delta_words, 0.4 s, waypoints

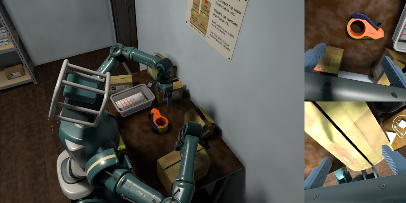R 111 921 518, -16 99 1, 8 2 -100, 100. L 46 868 847, 0 100 0, -42 0 91, 110. Base. Camera 1895, -1 73 68, 100 2 0

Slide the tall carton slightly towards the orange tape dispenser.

R right 30 down 4 away 6 tipnear 1 cw 20 tipleft 9 close 1 L right 0
